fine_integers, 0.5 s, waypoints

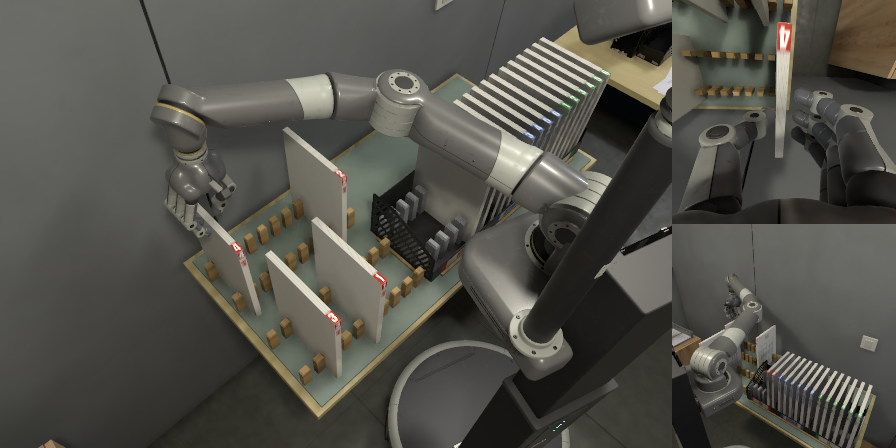R 469 590 340, -2 6 -100, -30 95 6, 22, tips 0 -24 176, 30 22 178, 0 22 178, -30 22 178. Base. Camera -269 612 1261, 53 -23 -82, -42 -91 -2
46855,58959,33952,4776,-30891,-978,2184,0,-2360,17552,3034,2166,17830,0,2154,17801,-3034,2188,17767,0,0,0

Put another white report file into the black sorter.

47140,58827,31364,4782,-30979,-937,2124,0,-2333,17579,3034,2175,17824,0,2108,17796,-3034,2197,17762,4,-5,1
